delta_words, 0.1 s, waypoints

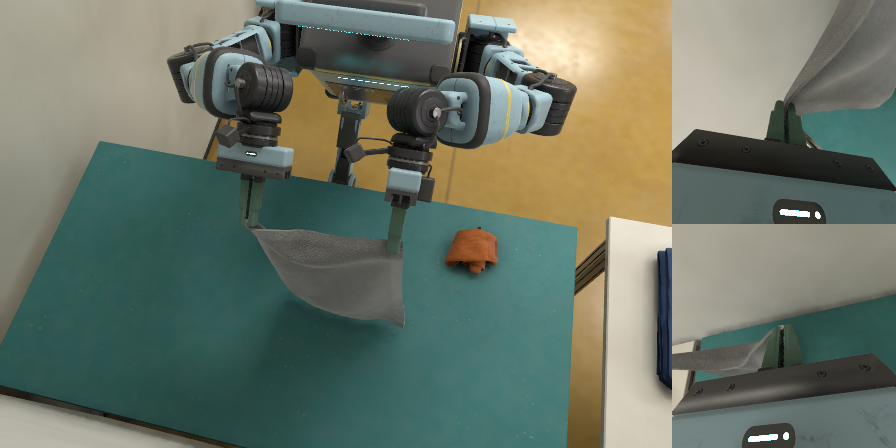R -176 783 377, -17 59 -79, -97 2 22, 3. L 56 781 324, -18 57 -80, 13 82 55, 3. Base. Camera 2106, -4 91 42, 100 4 0

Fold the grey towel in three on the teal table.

R right 1 up 1 away 1 ccw 1 close 3 L right 1 away 1 tipleft 1 close 3 B500500501
